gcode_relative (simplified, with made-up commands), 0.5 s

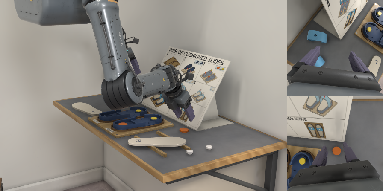R 454 -144 866, 54 14 -83, 26 -97 0, 52. L 494 331 933, 20 -43 -88, -91 -42 0, 94. Base. Camera -494 -1353 1361, 51 82 -26, 85 -53 1

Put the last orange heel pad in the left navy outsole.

T1 G91 G1 X0.7 Y-0.4 Z-35.5
